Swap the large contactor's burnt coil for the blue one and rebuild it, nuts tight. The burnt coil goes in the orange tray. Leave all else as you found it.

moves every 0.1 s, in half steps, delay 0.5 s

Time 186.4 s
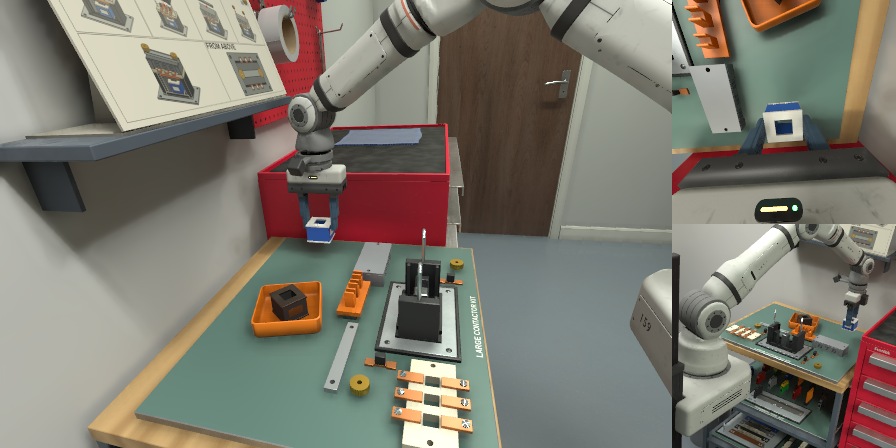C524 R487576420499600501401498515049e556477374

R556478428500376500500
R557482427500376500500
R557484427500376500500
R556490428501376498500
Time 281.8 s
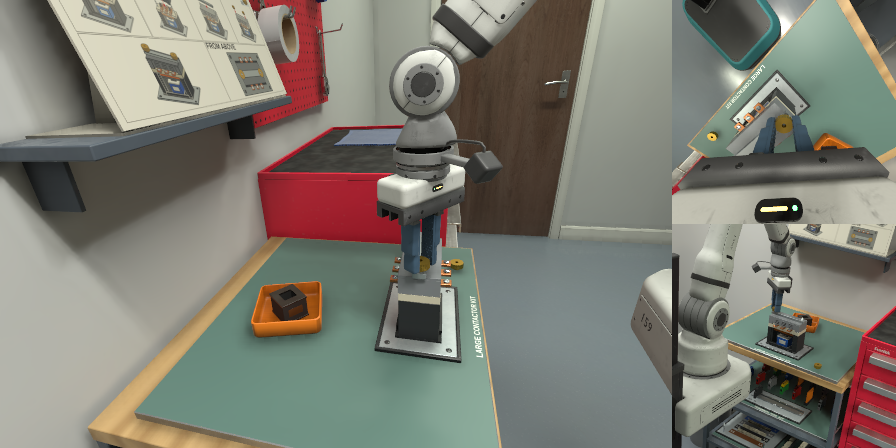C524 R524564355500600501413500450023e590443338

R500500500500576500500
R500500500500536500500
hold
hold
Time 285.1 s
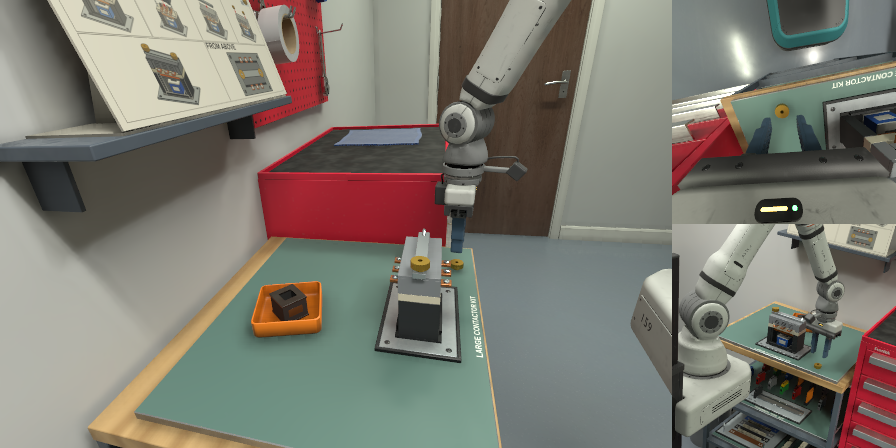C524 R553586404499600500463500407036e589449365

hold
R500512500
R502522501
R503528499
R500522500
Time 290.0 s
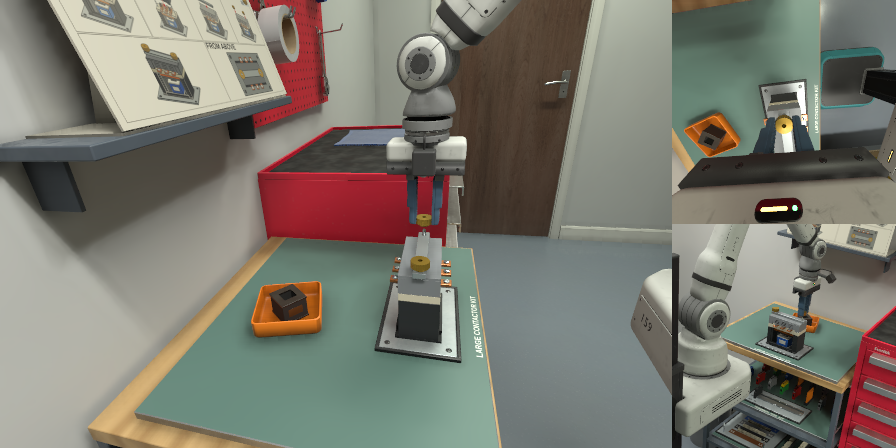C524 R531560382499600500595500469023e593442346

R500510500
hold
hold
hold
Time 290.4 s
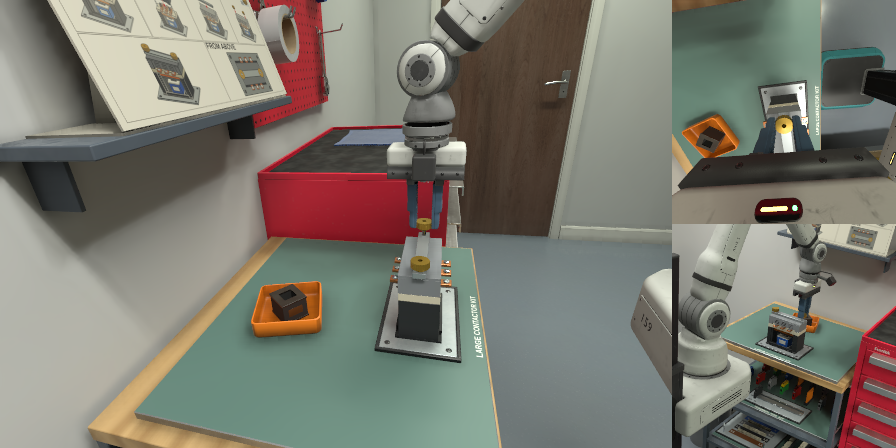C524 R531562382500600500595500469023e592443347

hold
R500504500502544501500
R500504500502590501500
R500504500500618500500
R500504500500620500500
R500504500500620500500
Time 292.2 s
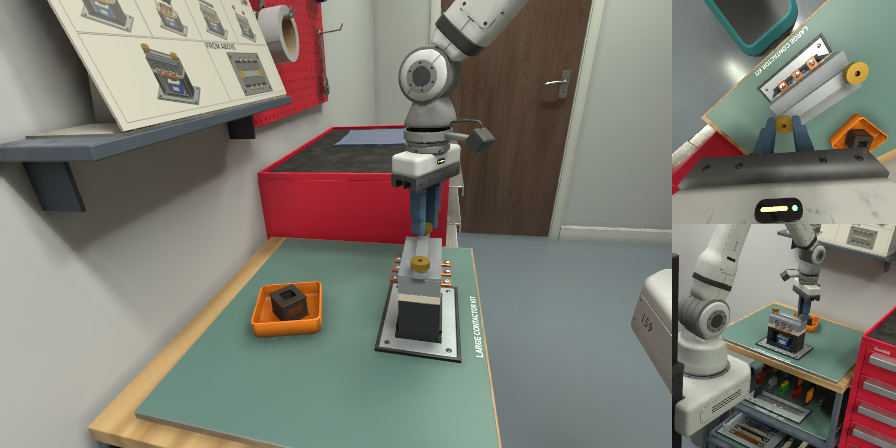C524 R531563382499600500418500443023e592443347

R501504503500622500500
R501504503500620500500
R501504503500620500500
R501504503500620500500
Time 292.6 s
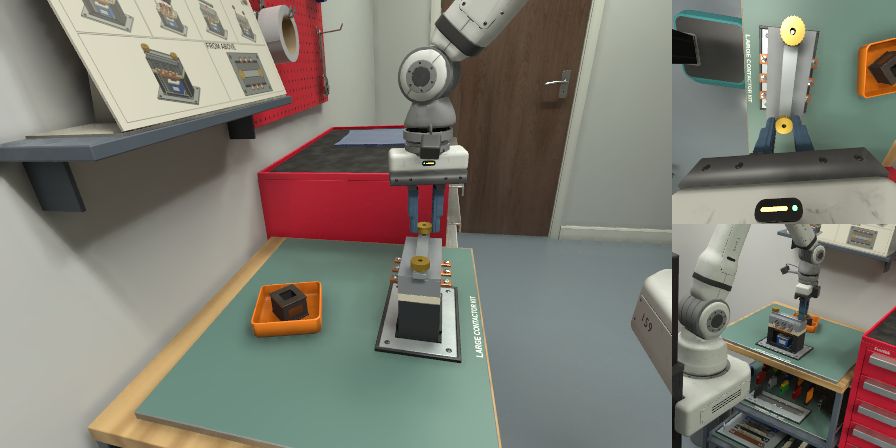C524 R531563382499600501402499521023e592443347

R502504501500614500500
R502504501500576500500
R502502501500534500500
hold
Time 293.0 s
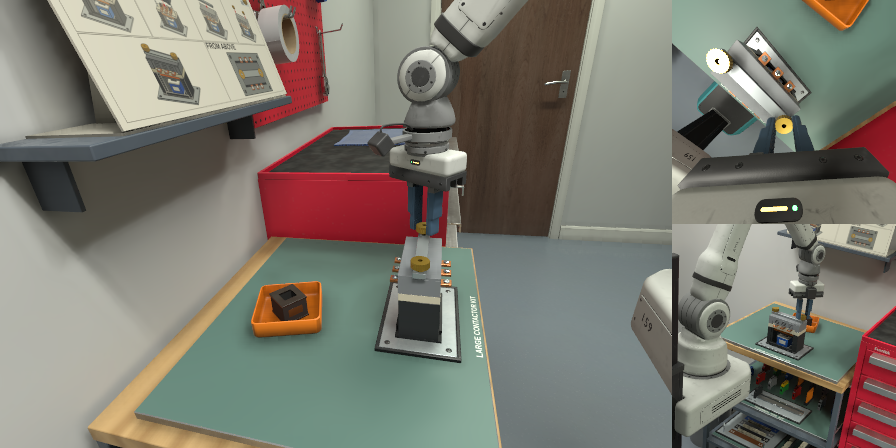C524 R531563382499600501448499586023e591443347

hold
hold
R502504501500500500511
hold
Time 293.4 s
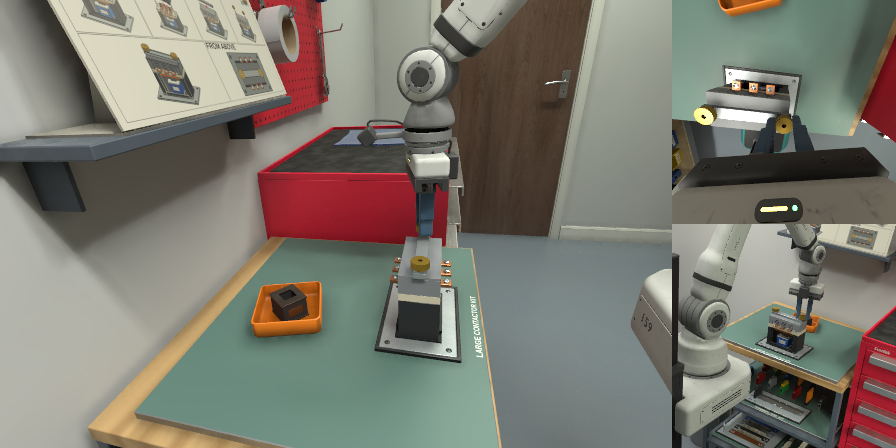C524 R531563382500600501509499600023e591443347

hold
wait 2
R500498500
R500498500500476500500
R500498500500430500500
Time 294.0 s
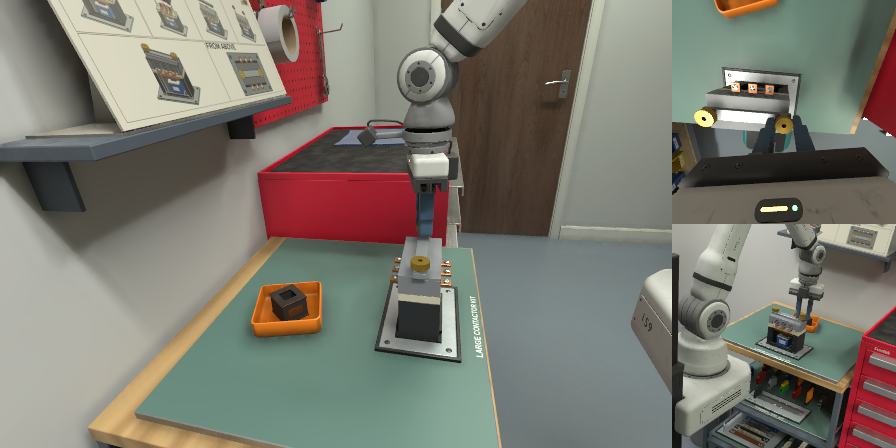C524 R531564382500600501510500599029e591443347

R500498500500394500500
R500500500500380500500
R500500500500378500500
R500500500500378500500
R500498500500378500500
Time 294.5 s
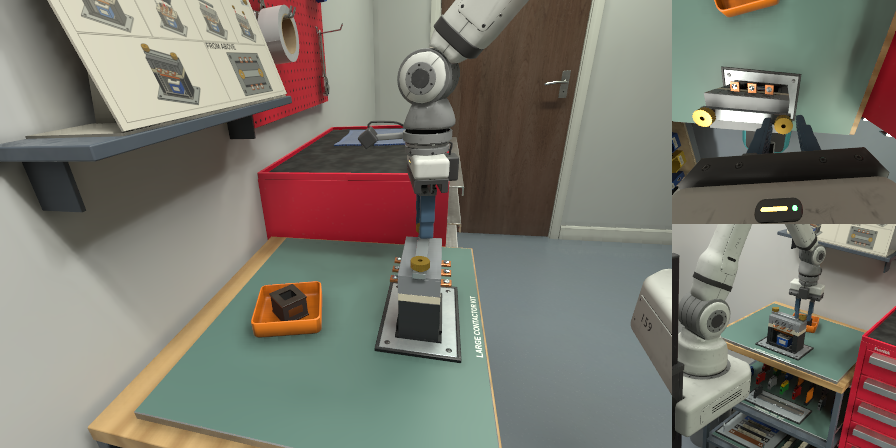C524 R531564382500600501506499600034e591443347

R500498500500378500500
R500500500500378500500
R500500500500378500500
R500500500500378500500
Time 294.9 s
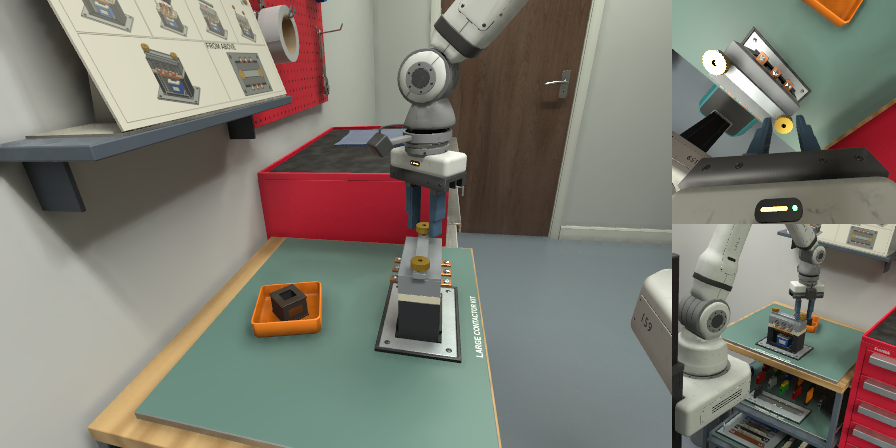C524 R531564382500600501435499576034e591443347

R500498500500378500500
R500498500500378500500
R500500500500378500500
R500500500500378500500
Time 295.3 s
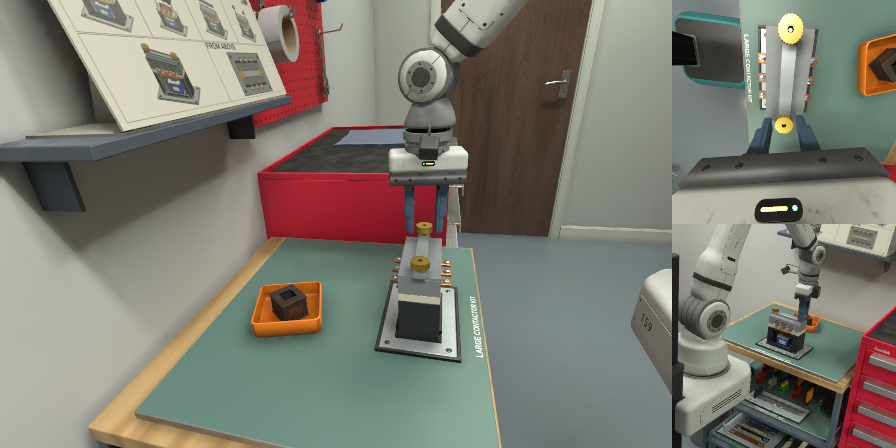C524 R531564382499600501400499502034e591443347

R500500500500378500500
R500498500500378500500
R500500500500380500500
R500500500500380500500
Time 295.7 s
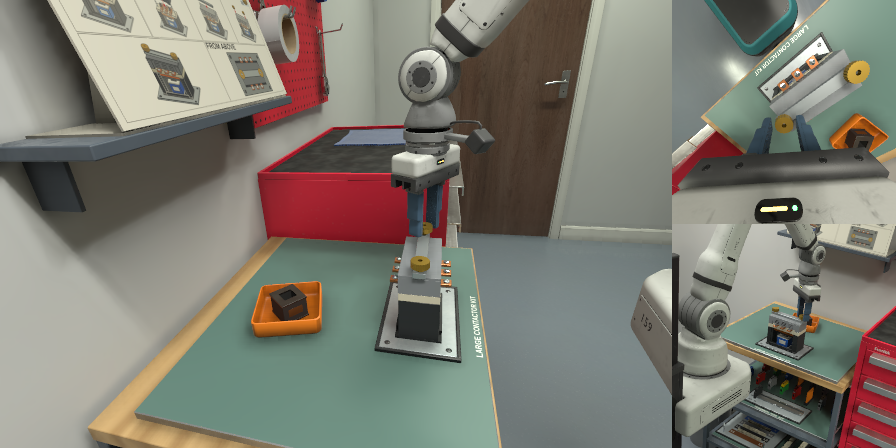C524 R531564382499600501432500427034e592443347

R500500500502378501500
R500498500502378501500
R501498498500378500500
R500498500500378500500
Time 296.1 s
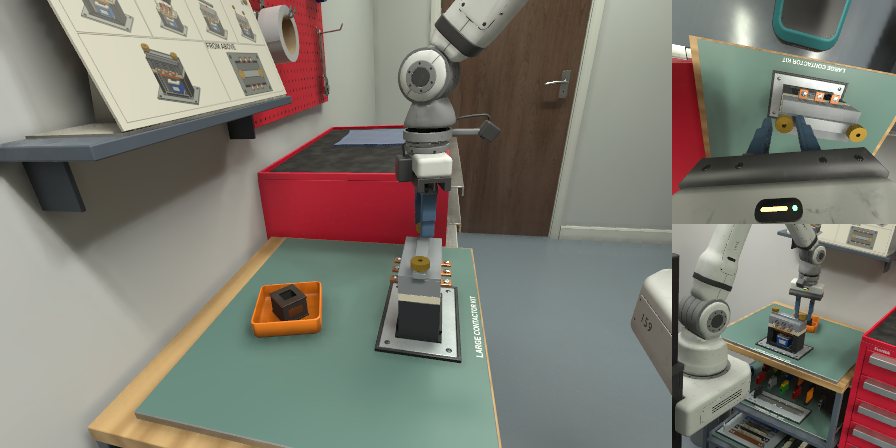C524 R531564382499600500508500400034e591443347

R500500500500378500500
R502500501500378500500
R500500500500378500500
R500500500500404500479
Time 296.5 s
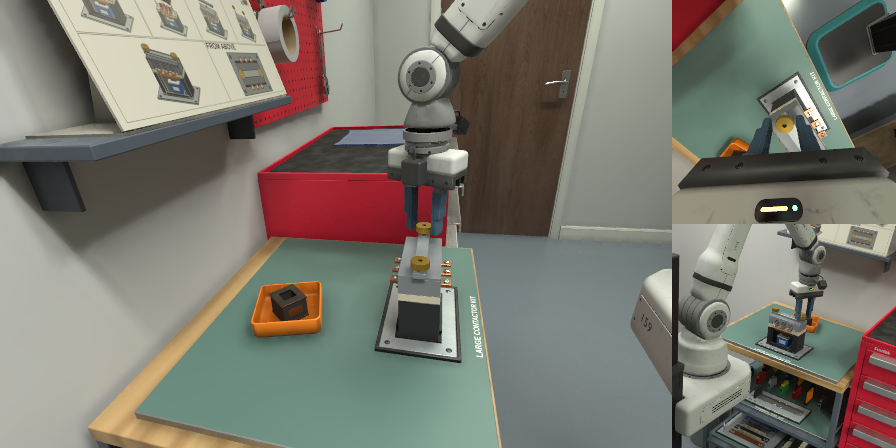C524 R531564382499600500579501439034e591443347

R500500500500448500500
hold
hold
hold
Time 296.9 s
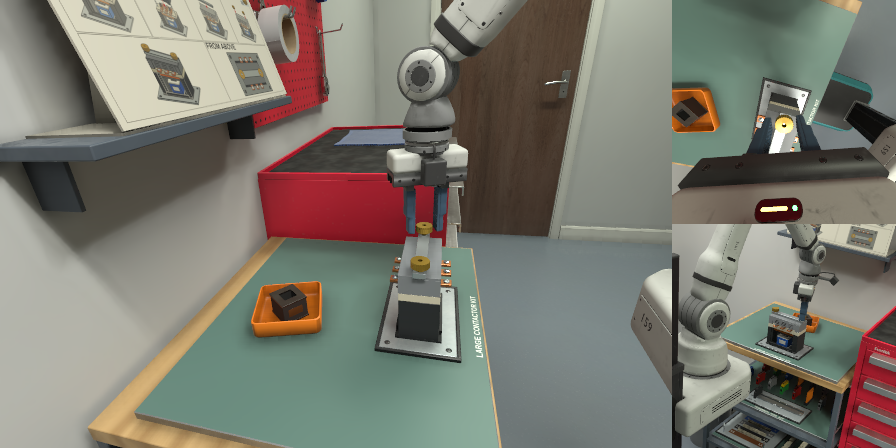C524 R531563382500600500598500518034e591443347

hold
R500500500500524500500
R500500500500568500500
R500500500500606500500
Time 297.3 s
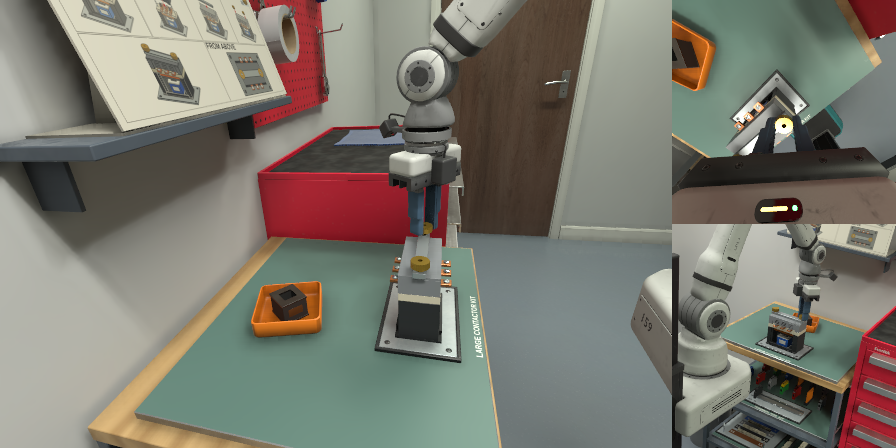C524 R531563382500600500581500558024e591443347

R500500500500620500500
R500500500500622500500
R500500500500622500500
R500500500500622500500
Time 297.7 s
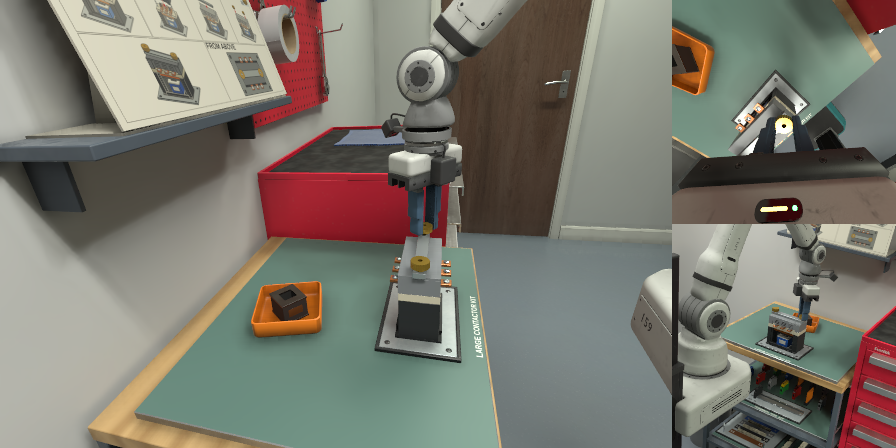C524 R531563382500600500587500550023e591443347

R500500500500622500500
R500500500500622500500
R500500500500622500500
R500500500500622500500
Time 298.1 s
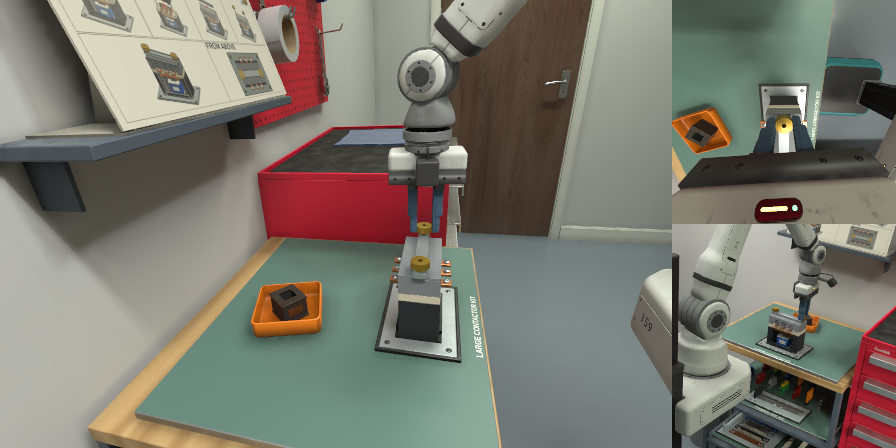C524 R531563382499600500596501471023e591443347

R500500500500622500500
R499500502500622500500
R499500502500622500500
R499500502500622500500
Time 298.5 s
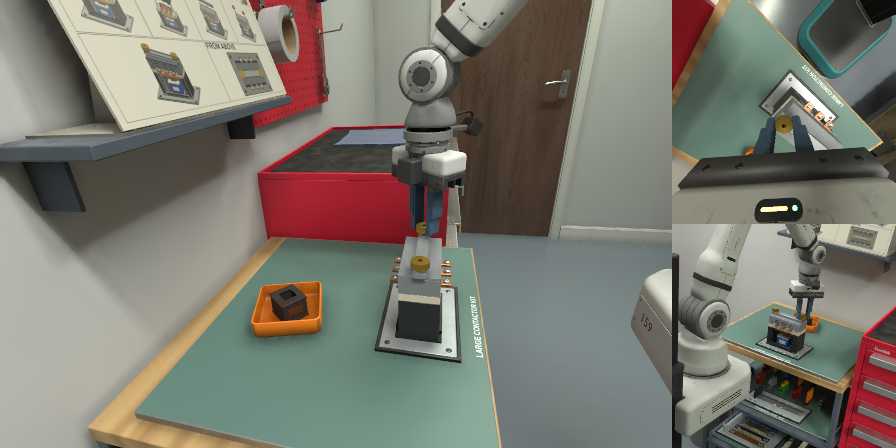C524 R531564382499600500543501410023e592443347

R499500502500622500500
R499500502500622500500
R499500502500622500500
R499500502500622500500
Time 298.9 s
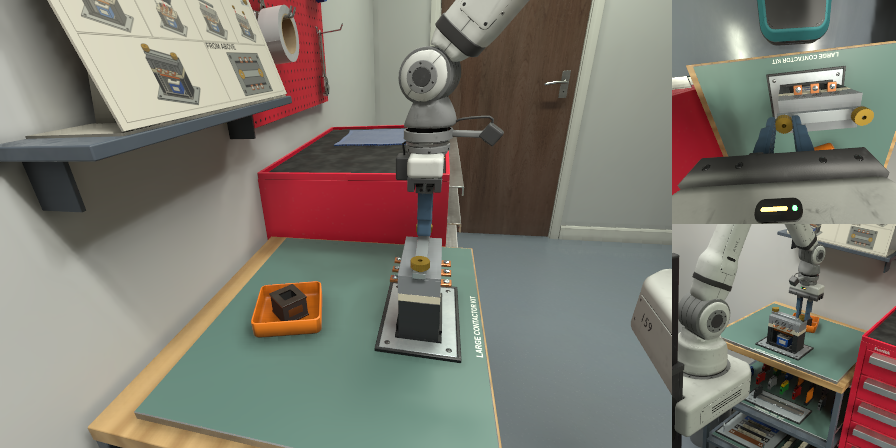C524 R531564382499600501461500408023e592443347

R499500502500622500500
R499500502500622500500
R501500503500622500500
R501500503500622500500
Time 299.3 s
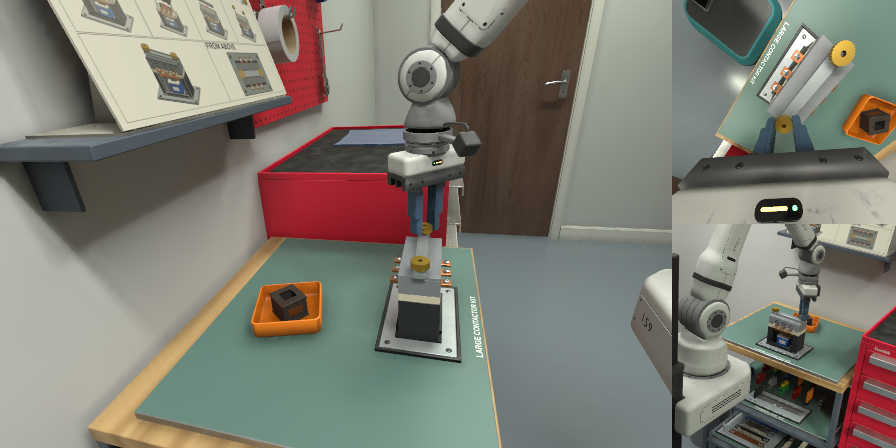C524 R531564382500600501406500467023e591443347

R502500501500622500500
R502500501500622500500
R502500501500622500500
R502500501500598500500
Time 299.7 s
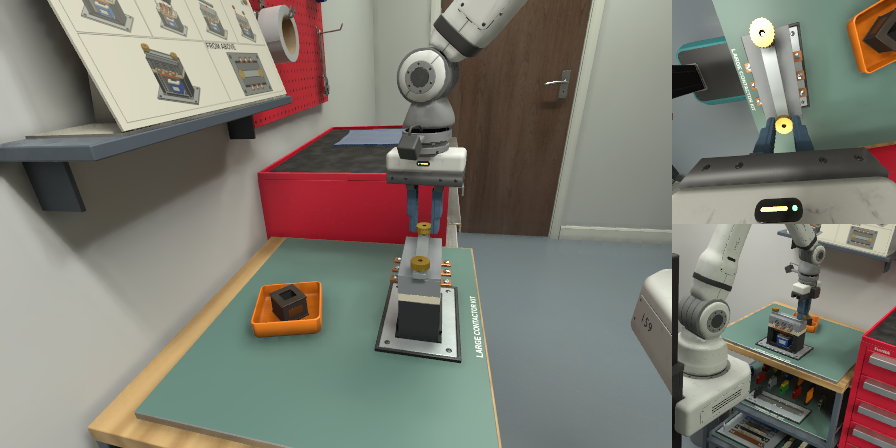C524 R531564382500600501412500548023e591443347

R502500501500554500500
hold
hold
hold
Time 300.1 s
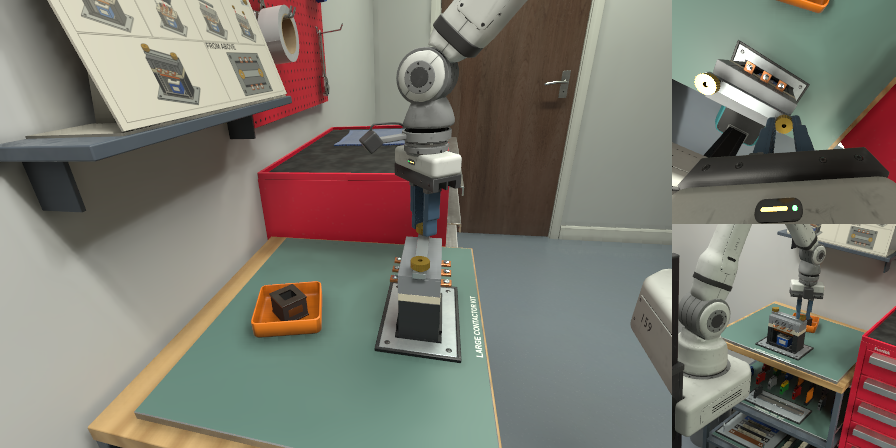C524 R531564382500600500476500597023e591443347

hold
R502498501500498500511
hold
hold
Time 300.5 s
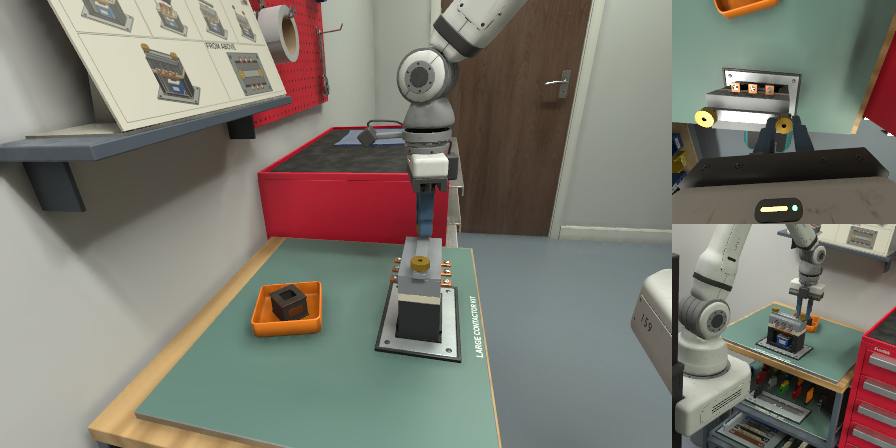C524 R531564382500600500511500599023e591443347

hold
R500500500
hold
R500500500500476500500
R500500500502430501500
R500500500502394501500
R500500500500380500500
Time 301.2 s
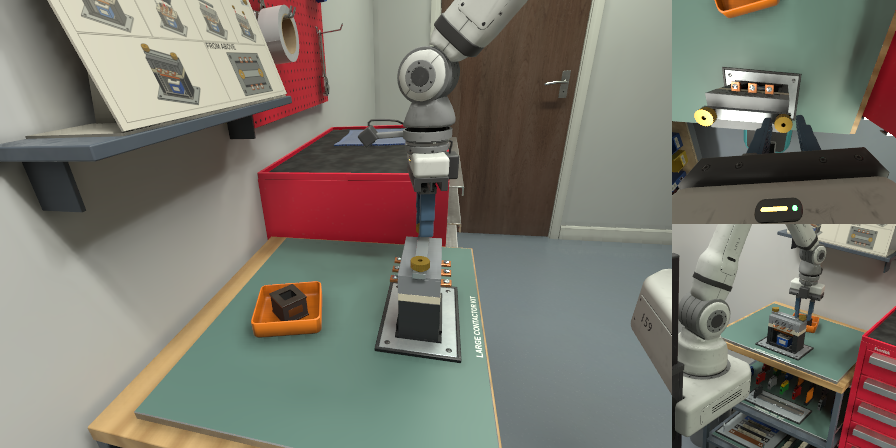C524 R531563382500600500510500599034e591443347

R500500500500378500500
R500500500500378500500
R501498498500378500500
R500498500500378500500
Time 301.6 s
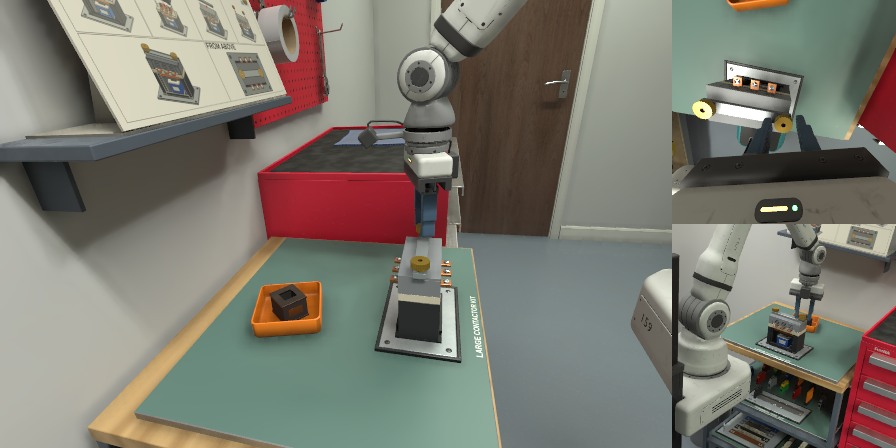C524 R531564382499600500491500600034e591443347

R500500500500378500500
R500500500500378500500
R500500500500378500500
R500500500500380500500
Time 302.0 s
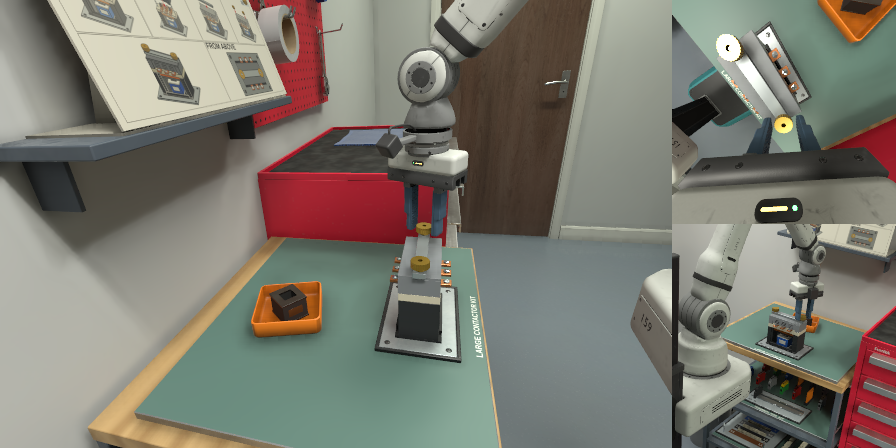C524 R531564382499600501420499560034e591443347

R500500500500380500500
R500500500500378500500
R500500500500378500500
R500500500500378500500
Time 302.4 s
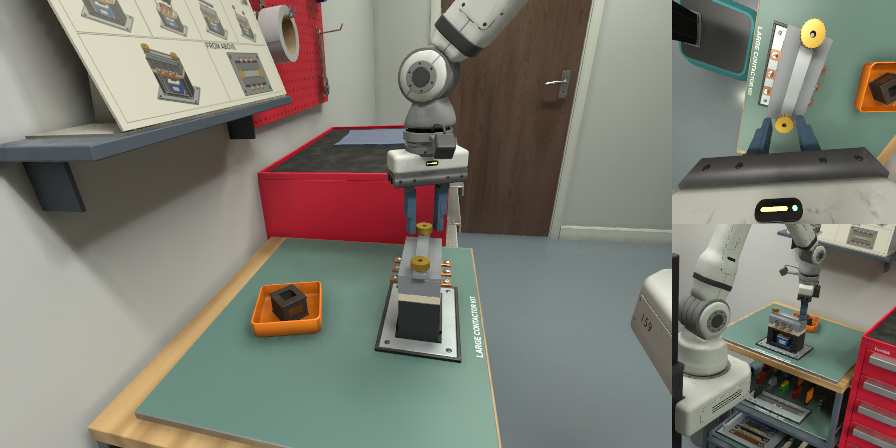C524 R531564382499600501402499481034e591443347

R500498500500378500500
R500498500500378500500
R500500500500378500500
R500500500500378500500
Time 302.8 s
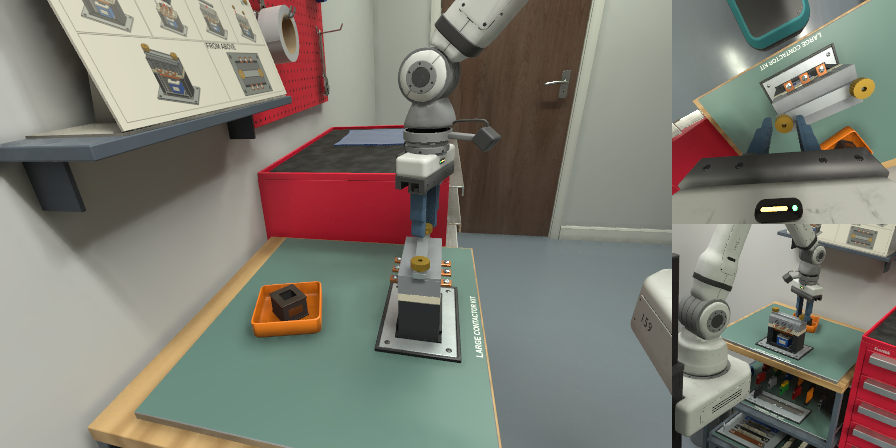C524 R531564382499600500448500415034e591443347

R500500500500378500500
R500500500502378501500
R500500500500378500500
R500500500500378500500
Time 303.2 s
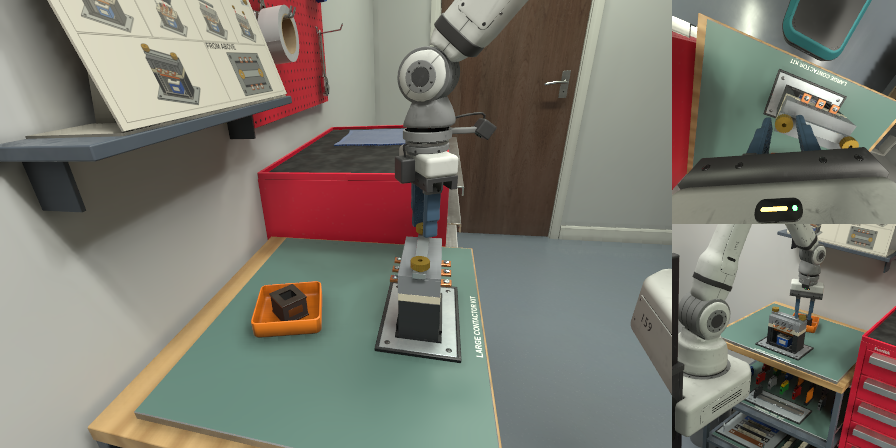C524 R531563382499600500529500404034e591443347

R500498500500378500500
R503500499499378502500
R501500498500404500479
R500500500500448500500
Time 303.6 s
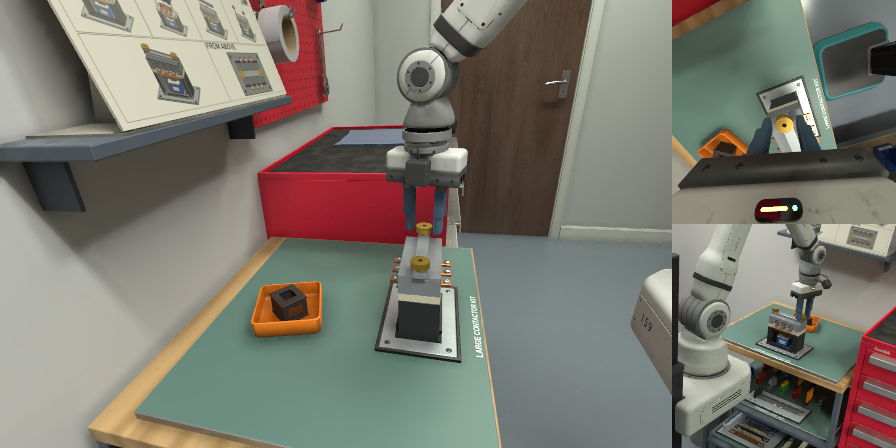C524 R531564382499600500590501457034e591443347

hold
hold
hold
hold
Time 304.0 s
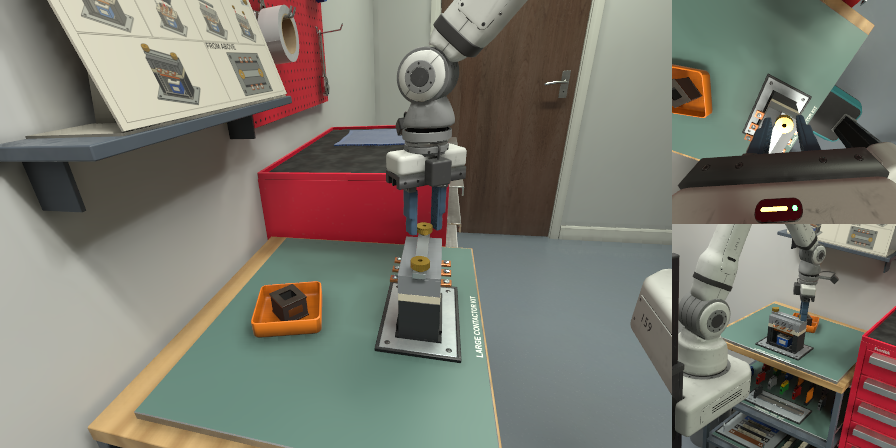C524 R531564382499600500592500538034e591443347

R500500500500526500500
R500500500500570500500
R500500500500606500500
R500500500500620500500
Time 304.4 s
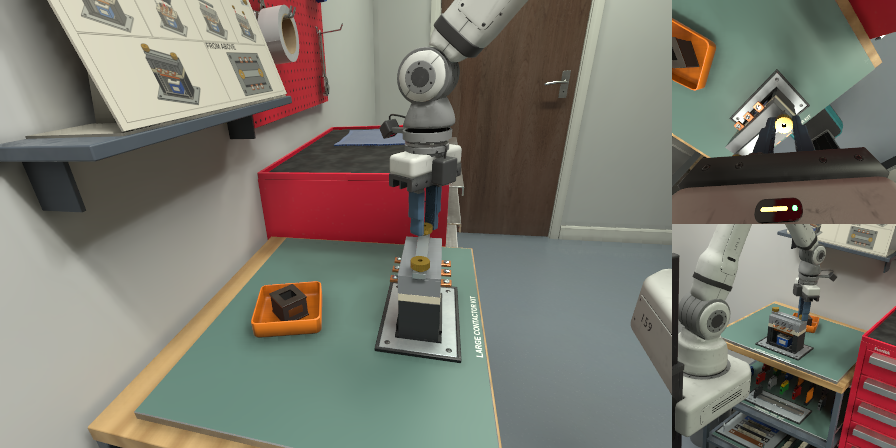C524 R531564382500600500581500559023e591443347

R500500500500620500500
R500500500500622500500
R500500500500622500500
R500500500500622500500
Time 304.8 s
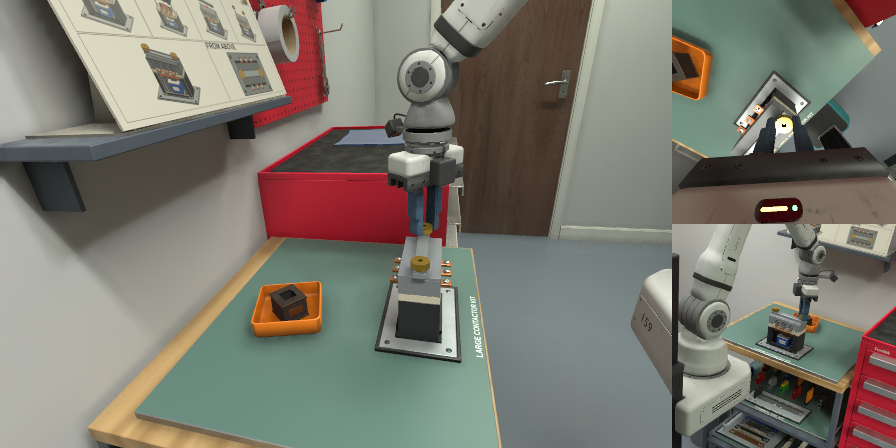C524 R531564382500600500591500541023e591443347

R500500500500622500500
R500500500500622500500
R500500500500622500500
R500500500500622500500
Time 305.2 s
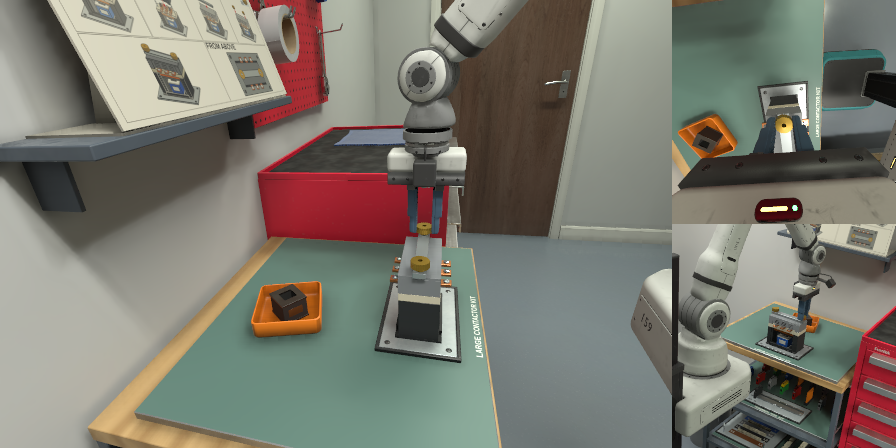C524 R531564382499600500592501461023e591443347

R500500500500622500500
R500500500500622500500
R500500500500622500500
R500500500500622500500
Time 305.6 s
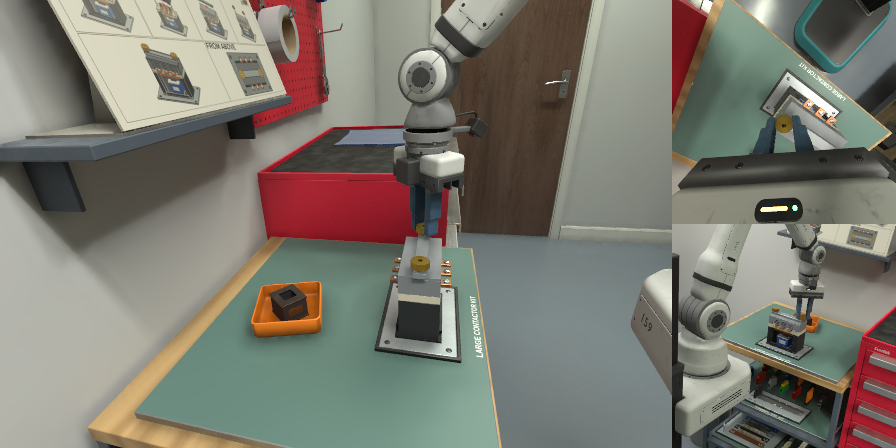C524 R531564382499600500533501406023e591443347

R500500500500622500500
R500500500500622500500
R500500500500622500500
R500500500500622500500
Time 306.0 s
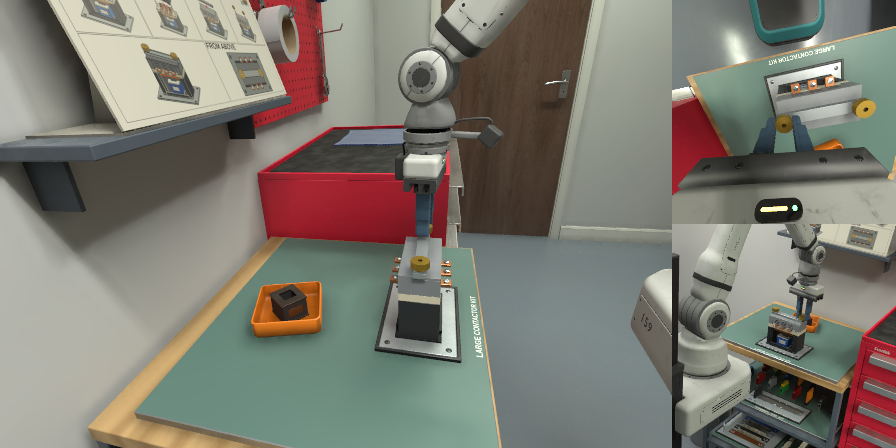C524 R531564382499600501452500412023e591443347

R500500500500622500500
R500500500500622500500
R500500500500622500500
R500500500500622500500
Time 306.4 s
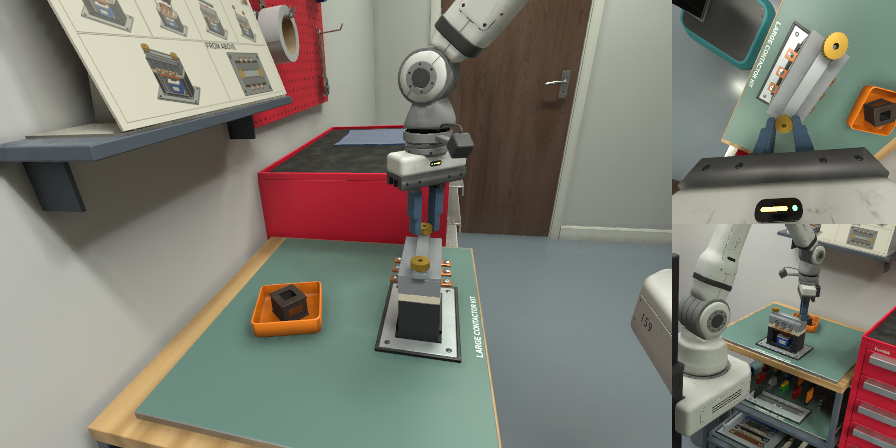C524 R531564382499600501403500477023e591443347

R500500500500622500500
R500500500500622500500
R500500500500598500500
R500500500500552500500
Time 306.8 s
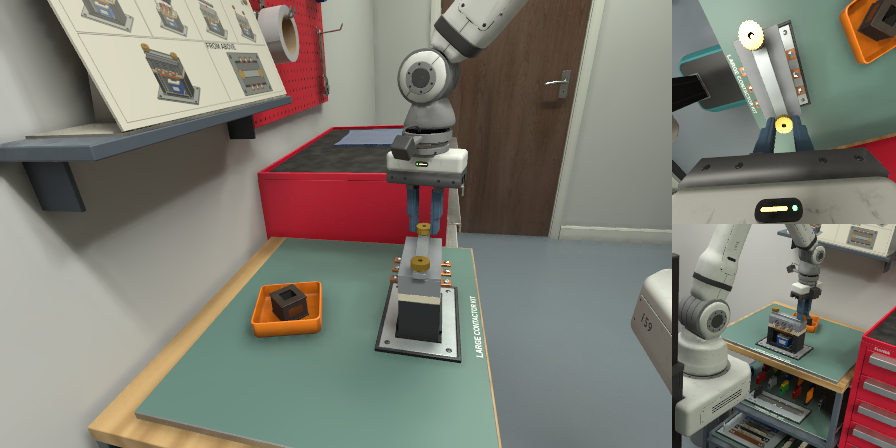C524 R531564382500600501418499557023e591443347

R500500500500516500500
hold
hold
hold
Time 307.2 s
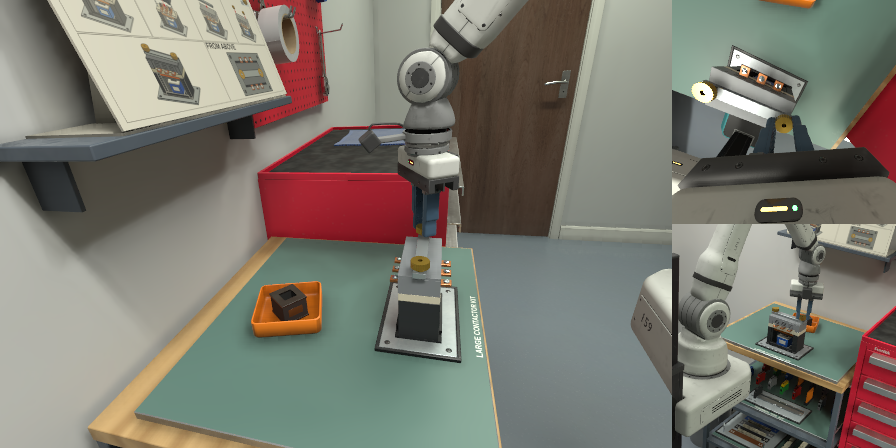C524 R531564382500600501487499599023e591443347

R500500500500500500511
hold
hold
hold
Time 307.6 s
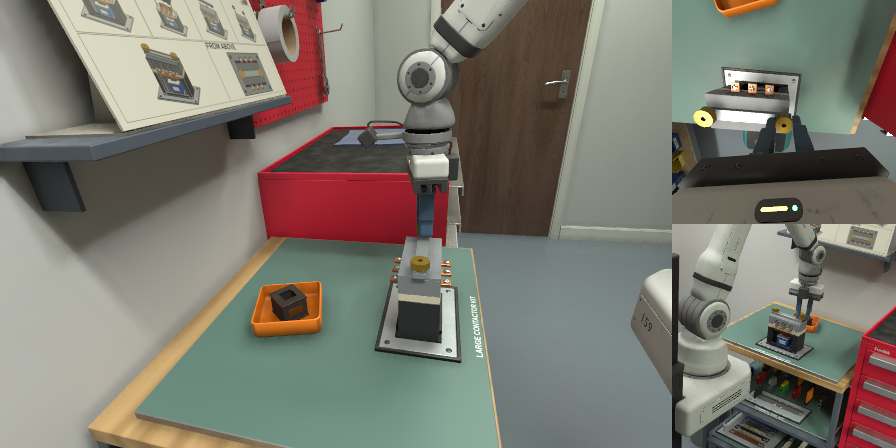C524 R531564382500600501510500599023e591443347

R500498500500474500500
R500498500499430502500
R500500500499394502500
R502500501500380500500
R500500500500378500500
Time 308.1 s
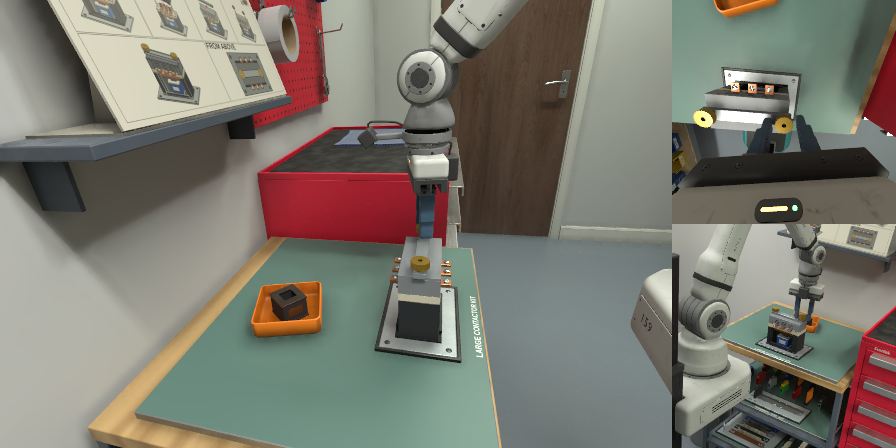C524 R531564382500600500510500599034e591443347

R500498500500378500500
R500500500500378500500
R500500500500378500500
R500500500500378500500
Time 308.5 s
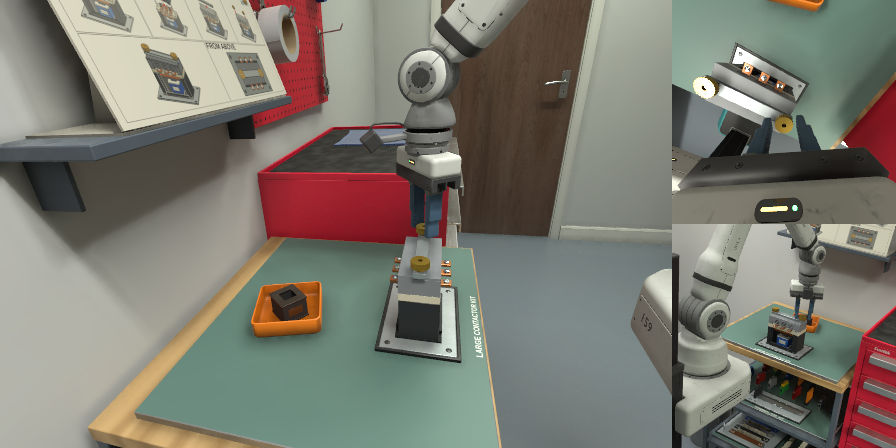C524 R531564382499600500461500592034e591443347

R500500500500378500500
R500500500500378500500
R500500500500380500500
R500500500500380500500
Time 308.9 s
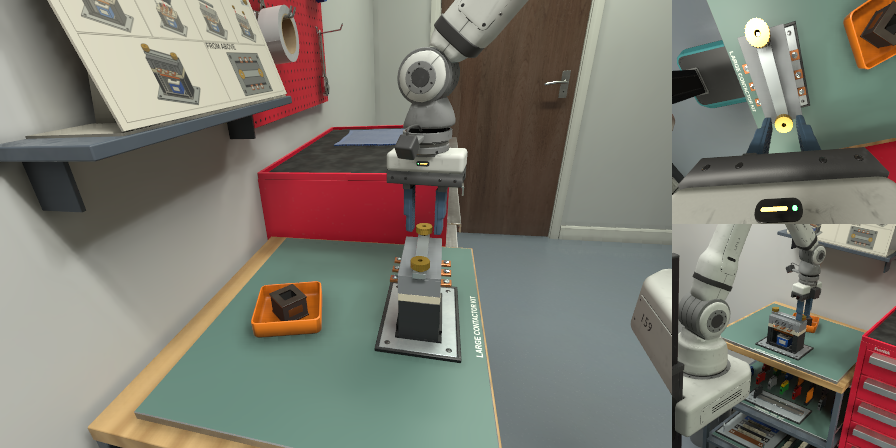C524 R531564382499600500405499533034e591443347

R500498500500378500500
R500498500500378500500
R500500500500378500500
R500500500500378500500
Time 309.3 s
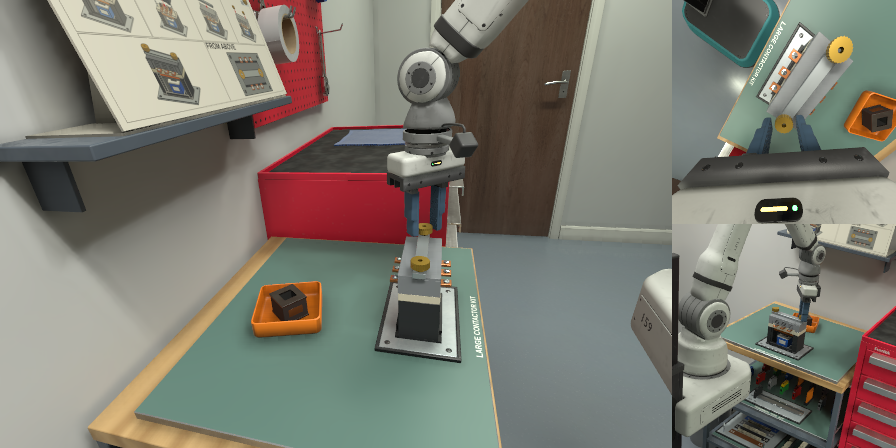C524 R531564382500600500412500452034e591443347

R500500500500378500500
R500500500500378500500
R502500501500378500500
R500500500500378500500
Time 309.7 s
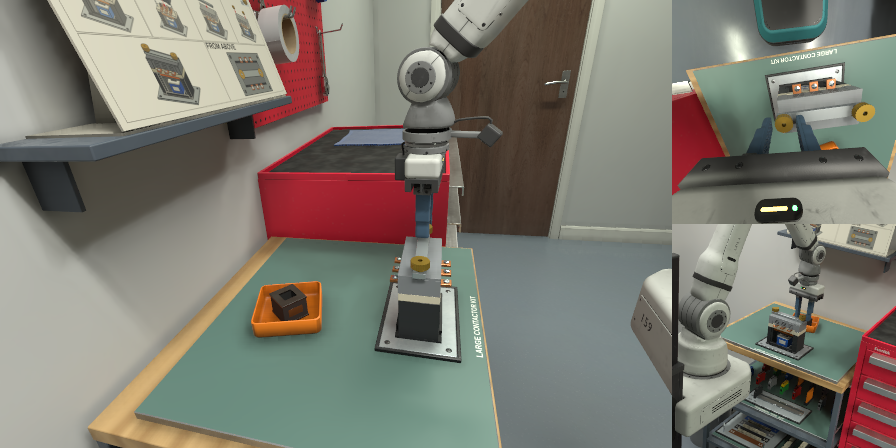C524 R531564382499600500477500403034e591443347

R500498500500378500500
R500500500500378500500
R500500500500378500500
R500500500499378502500
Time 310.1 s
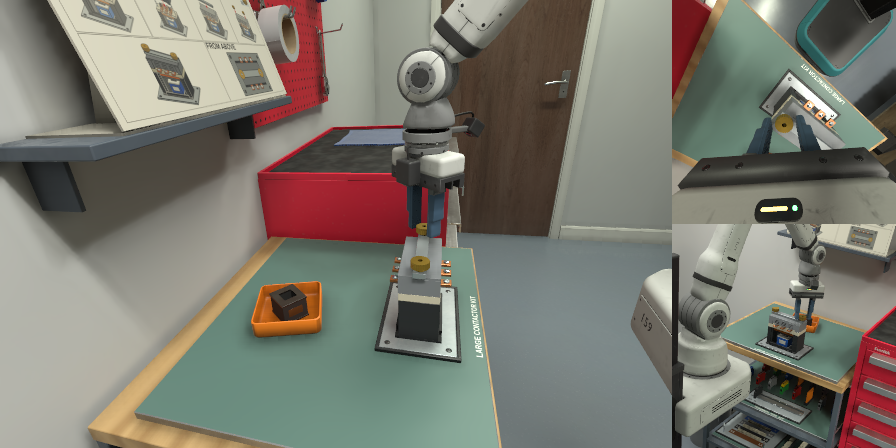C524 R531564382499600500557501418034e591443347

R500498500499378502500
R502500501500404500479
R502500501500448500500
R500500500500484500500
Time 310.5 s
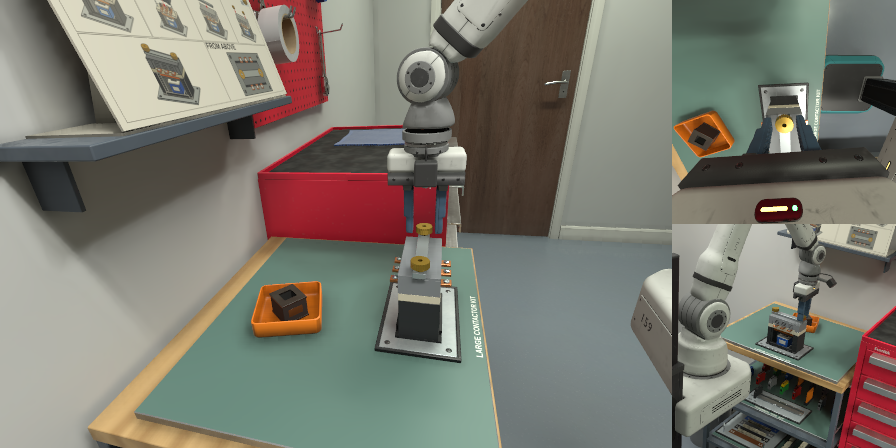C524 R531564382500600500599500487034e591443347

hold
hold
hold
R500500500500526500500
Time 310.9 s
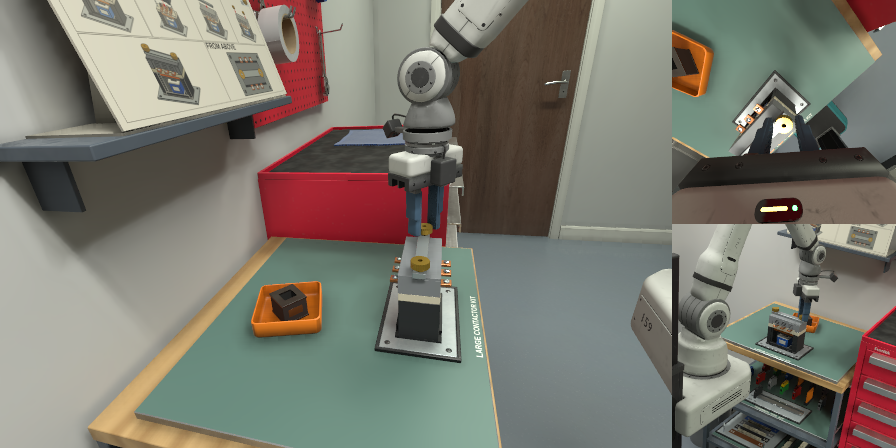C524 R531564382500600500583500556027e591443347

R500500500500570500500
R500500500500606500500
R500500500500620500500
R500500500500622500500
R500500500500622500500
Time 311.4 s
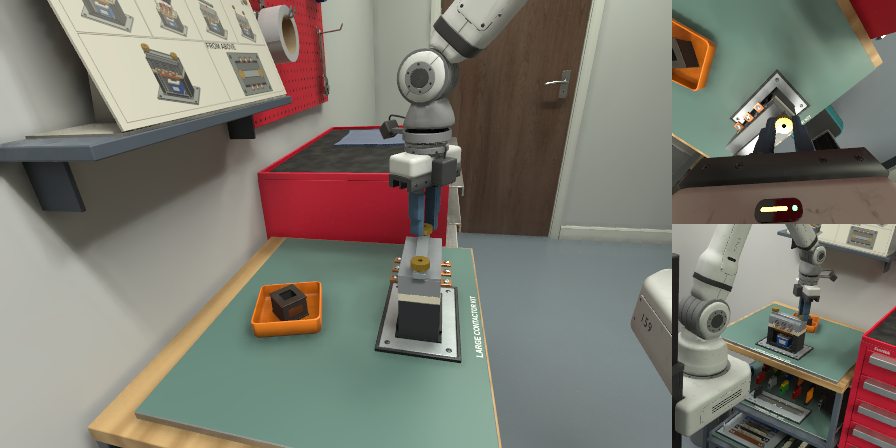C524 R531564382499600500581500559023e591443347

R500500500500622500500
R500500500500622500500
R500500500500622500500
R500500500500622500500
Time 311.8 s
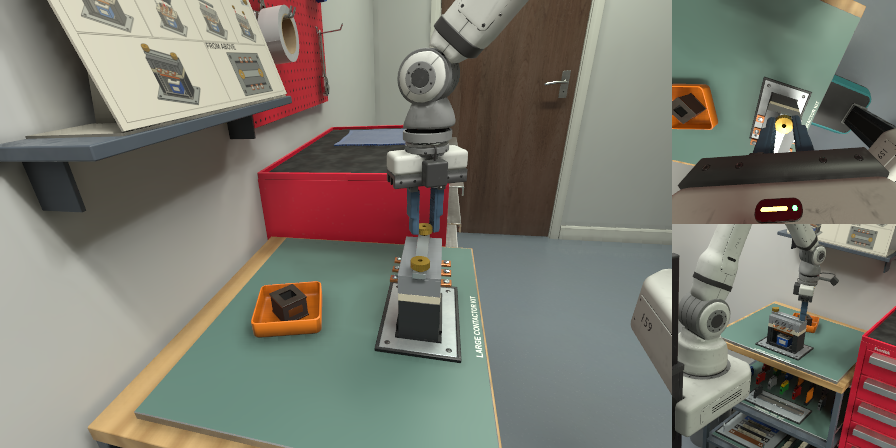C524 R531564382499600500600501502023e591443347

R500500500498622499500
R500500500498622499500
R500500500498622499500
R499500502500622500500
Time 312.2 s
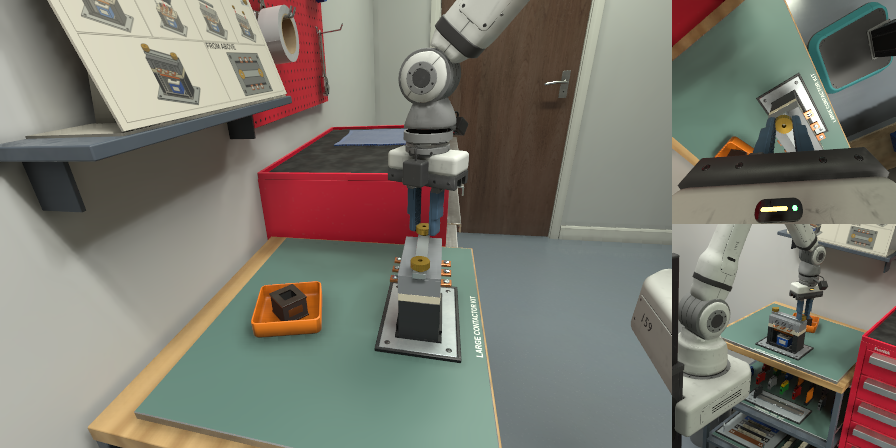C524 R531564382499600500568501427023e591443347

R499500502500622500500
R499500502500622500500
R499500502500622500500
R499500502500622500500
